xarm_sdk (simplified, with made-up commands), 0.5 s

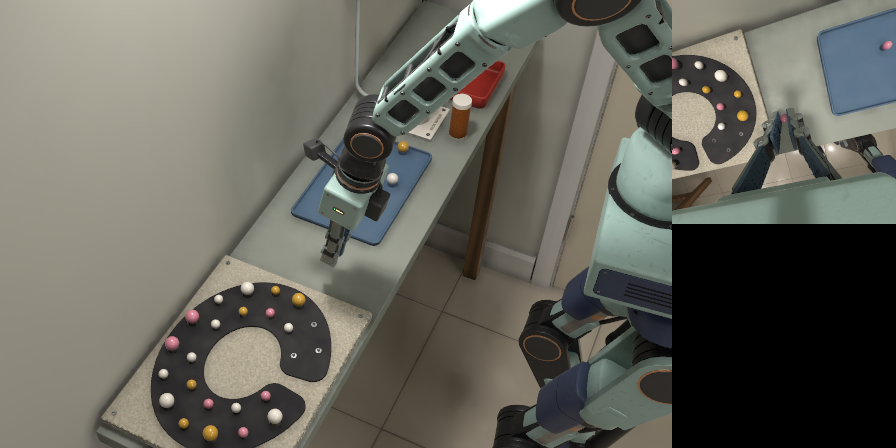R 476 175 80, 21 -3 -98, -11 -99 0, 12. Base. Camera 164 1004 1108, 24 -63 -74, -94 -35 0
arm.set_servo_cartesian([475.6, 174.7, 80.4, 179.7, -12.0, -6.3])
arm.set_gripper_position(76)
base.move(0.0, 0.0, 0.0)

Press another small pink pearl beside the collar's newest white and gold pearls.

arm.set_servo_cartesian([469.1, 273.4, 63.2, 180.0, -12.1, -6.2])
arm.set_gripper_position(0)
base.move(-0.1, -0.1, 0.0)
